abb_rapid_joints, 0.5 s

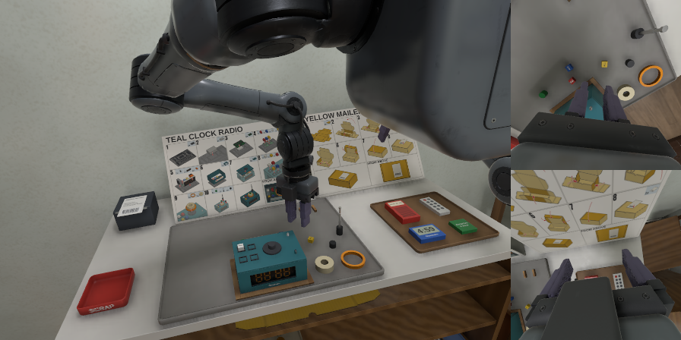R joints 8 -1 4 110 -3 -93 -1, 537 -260 214, 42 0 -91, 0 -100 0, 94. L joints 71 32 -106 109 -71 -24 -65, 348 134 104, -1 0 -100, -77 -64 1, 30. Torso joints 680. Base. Camera -278 320 557, 90 -12 -42, -18 -98 -10
T_ROB_R: MoveAbsJ [7.8,-1.4,3.6,110.4,-2.8,-93.1,-1.0], vmax, fine, tool0;
T_ROB_R: g_MoveTo 94.0;
T_ROB_L: MoveAbsJ [70.6,32.4,-105.6,109.5,-70.5,-23.6,-64.8], vmax, fine, tool0;
T_ROB_L: g_MoveTo 29.9;
Set_torso [679.6];
Set_base [0.0,0.0,0.0];

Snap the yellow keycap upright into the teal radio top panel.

T_ROB_R: MoveAbsJ [7.8,-1.4,3.7,110.4,-2.8,-93.1,-1.1], vmax, fine, tool0;
T_ROB_L: MoveAbsJ [64.4,25.0,-106.1,97.2,-65.1,-26.1,-61.5], vmax, fine, tool0;
Set_base [0.0,-0.1,0.0];
